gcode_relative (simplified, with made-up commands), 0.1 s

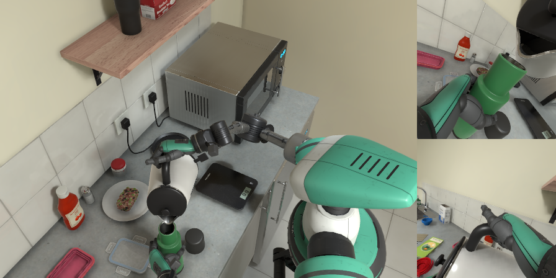R 528 -49 398, 44 47 -77, 88 -7 47, 0, tips 66 96 78, 22 48 80, 5 44 75, -12 39 69, -29 41 65. L 488 30 137, -28 -86 -42, -95 32 -2, 57, tips 15 -11 124, 21 -82 125, 4 -85 125, -12 -88 121, -27 -87 109. Camera 278 640 1280, 10 -69 -72, -99 -14 -1

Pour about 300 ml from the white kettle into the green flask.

T1 G91 G1 X0.1 Y0.3 Z0.3
T2 G91 G1 X0.0 Y0.0 Z0.0 A0.0 B0.0 C0.0 S42.4
